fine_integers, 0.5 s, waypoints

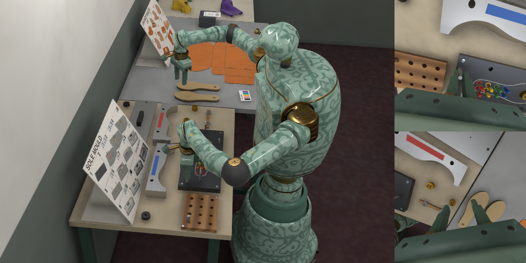R 433 -418 169, 0 0 -100, 48 -88 0, 50. L 463 144 80, 0 1 -100, -21 -98 -1, 10. Base. Camera 632 1392 1262, -13 -78 -61, -99 13 4
43273,-41789,16892,-30424,-7797,-13,5016,46337,14438,7977,-31159,3276,-38,1046,0,0,0

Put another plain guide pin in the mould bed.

43255,-41798,16893,-30413,-7792,-33,5016,45748,5985,7931,-31216,3288,-81,45,17,-11,-3
